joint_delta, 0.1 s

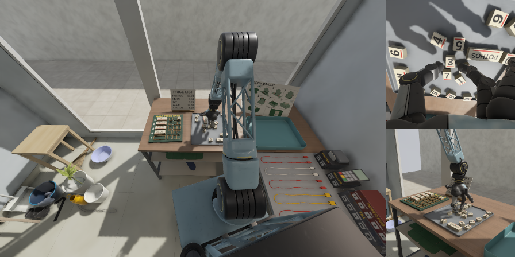R joints 14 45 -2 109 5 25 -11, 671 -172 56, 3 0 -100, 99 -15 3, 33, tips 0 -29 176, 30 124 157, 0 27 178, -30 124 157. Torso joints 563. Camera 12 181 909, 60 -18 -78, -29 -96 0

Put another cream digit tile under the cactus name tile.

R501508501499500492500499t500500500i500500500m500500500r500500500
